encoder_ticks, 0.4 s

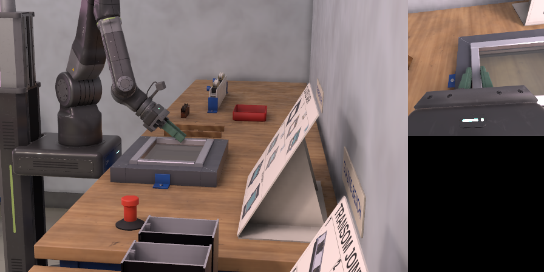R joints 42 31 125 118 37 26, 422 -128 57, 79 1 -62, 1 -100 0, 21. Torso joints 413. Base. Camera 731 -1943 495, -13 96 -23, 99 13 1
2529,2403,3474,3393,2472,2347,21,413,0,0,2048

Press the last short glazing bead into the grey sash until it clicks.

2516,2385,3468,3365,2446,2392,0,413,0,0,2048
